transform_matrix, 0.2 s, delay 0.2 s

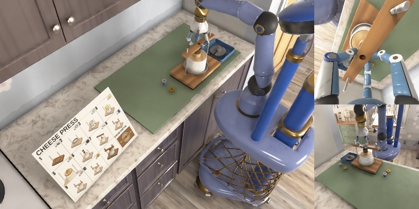R 446 4 217, 0 1 -100, 100 0 0, 32, tips 0 -33 146, 16 13 143, -15 13 143. Base. Camera -229 1039 1231, 43 -45 -78, -74 -68 -1
matrix: 0.001 1.000 -0.004 0.446 1.000 -0.001 0.009 0.004 0.009 -0.004 -1.000 0.217; gripper: 0.032; thumb: 0.000 -0.033 0.146; index: 0.016 0.013 0.143; middle: -0.015 0.013 0.143
base: 0.000 0.000 0.000

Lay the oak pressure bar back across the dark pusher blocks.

matrix: 0.001 1.000 -0.002 0.447 1.000 -0.001 0.010 0.005 0.010 -0.002 -1.000 0.282; gripper: 0.017; thumb: 0.000 -0.019 0.142; index: 0.012 0.007 0.140; middle: -0.011 0.007 0.141
